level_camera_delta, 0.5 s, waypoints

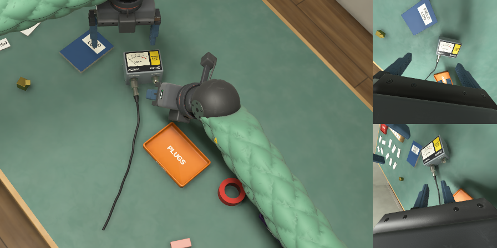R 87 1077 584, -43 78 46, 89 44 10, 31. L 5 1027 687, 1 100 -7, 99 0 13, 110. Camera 1184, 12 89 43, 99 -13 0

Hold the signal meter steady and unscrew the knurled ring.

R487532521509497507500 L546555526500494500500
